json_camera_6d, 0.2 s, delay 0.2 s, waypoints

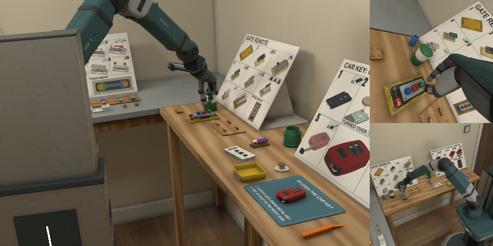R 85 -79 1604, 7 95 31, 65 -28 71, 1, tips 16 34 123, 16 57 124, 6 44 73. Base. Camera 514, -7 -94 -32
{"arm": {"position": [0.085, -0.079, 1.604], "rotation": [-0.759, -0.151, 0.634, 0.647, -0.285, 0.707], "gripper": 0.001, "thumb": [0.016, 0.034, 0.123], "index": [0.016, 0.057, 0.124], "middle": [0.006, 0.044, 0.073]}, "base": [0.000, 0.000, 0.000]}

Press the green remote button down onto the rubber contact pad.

{"arm": {"position": [0.090, -0.066, 1.610], "rotation": [-0.748, -0.164, 0.643, 0.660, -0.282, 0.696], "gripper": 0.004, "thumb": [0.015, 0.033, 0.124], "index": [0.016, 0.061, 0.126], "middle": [0.006, 0.044, 0.074]}, "base": [0.000, 0.000, 0.000]}
